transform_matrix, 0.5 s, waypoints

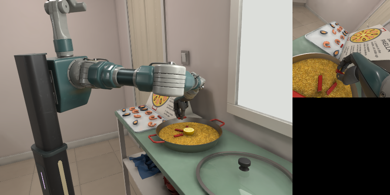R 426 -348 81, 0 2 -100, 51 86 1, 8, tips 15 35 124, 23 58 125, 6 58 125, -10 43 56, -22 42 51. Base. Camera -451 -848 475, 75 61 -27, 61 -79 -7
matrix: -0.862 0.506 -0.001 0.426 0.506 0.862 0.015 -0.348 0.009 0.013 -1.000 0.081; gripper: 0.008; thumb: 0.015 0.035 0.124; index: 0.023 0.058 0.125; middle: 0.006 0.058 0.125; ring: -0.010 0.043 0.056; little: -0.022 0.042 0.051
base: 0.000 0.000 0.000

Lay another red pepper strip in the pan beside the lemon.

matrix: -0.863 0.506 -0.004 0.404 0.506 0.863 0.012 -0.439 0.010 0.009 -1.000 0.071; gripper: 0.000; thumb: 0.016 0.045 0.121; index: 0.023 0.054 0.123; middle: 0.006 0.053 0.123; ring: -0.010 0.042 0.056
